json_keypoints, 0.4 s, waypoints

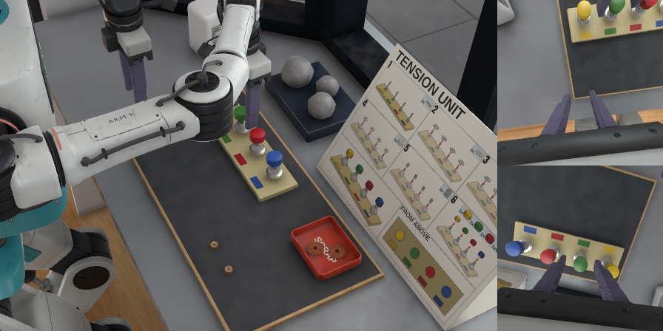R 499 81 81, -1 0 -100, -24 97 1, 62. L 305 161 123, 0 0 -100, 14 -99 0, 42. Base. Camera 164 -927 1066, 22 64 -73, 95 -32 1
{"right": {"points": [500.5, 80.6, 200.7, 509.3, 41.1, 80.5, 489.6, 120.9, 80.9]}, "left": {"points": [304.8, 160.7, 243.5, 309.5, 130.1, 123.5, 300.6, 191.5, 123.5]}, "base": [0.0, 0.0, 0.000]}

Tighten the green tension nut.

{"right": {"points": [500.2, 81.1, 201.0, 537.8, 66.1, 80.9, 461.9, 97.4, 81.2]}, "left": {"points": [304.7, 160.4, 243.4, 309.7, 129.7, 123.4, 300.8, 191.2, 123.4]}}
